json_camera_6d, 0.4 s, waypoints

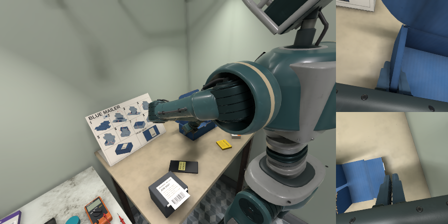R 399 -61 1139, -3 75 66, 78 -39 48, 4. L 118 139 997, -26 55 79, 79 -35 50, 10. Base. Camera 615, -10 -88 -46
{"right": {"position": [0.399, -0.061, 1.139], "rotation": [-0.619, -0.533, 0.577, 0.785, -0.393, 0.479], "gripper": 0.004}, "left": {"position": [0.118, 0.139, 0.997], "rotation": [-0.556, -0.758, 0.341, 0.789, -0.352, 0.503], "gripper": 0.010}, "base": [0.000, 0.000, 0.000]}

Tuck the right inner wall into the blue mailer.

{"right": {"position": [0.401, -0.061, 1.145], "rotation": [-0.621, -0.530, 0.577, 0.783, -0.396, 0.479], "gripper": 0.007}, "left": {"position": [0.117, 0.153, 1.004], "rotation": [-0.550, -0.771, 0.321, 0.787, -0.350, 0.508], "gripper": 0.007}, "base": [0.000, 0.000, 0.000]}
